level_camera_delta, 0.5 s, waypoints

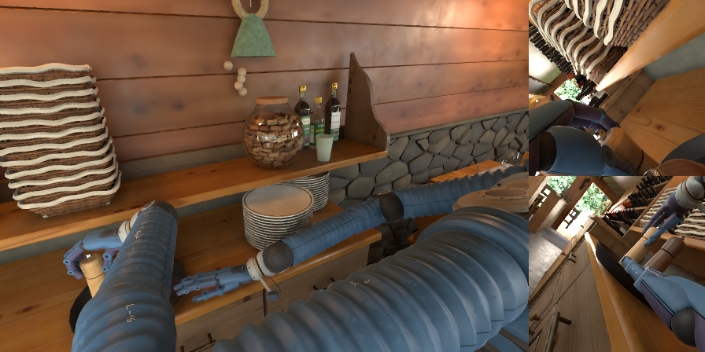R -164 639 540, -46 87 -14, -88 -47 -6, 31, tips 62 120 84, 27 161 111, 4 173 117, -18 163 112. L -445 459 508, -46 89 -5, 88 46 11, 49, tips 16 -9 144, 23 -74 143, 6 -73 142, -11 -68 137. Camera 1558, -1 39 92, 100 4 0

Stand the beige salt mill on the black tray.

R501503500499500498499t500500500i500500499m500500501r499491510 L501509502500500500485t501490501i499509498m500504499r500498500
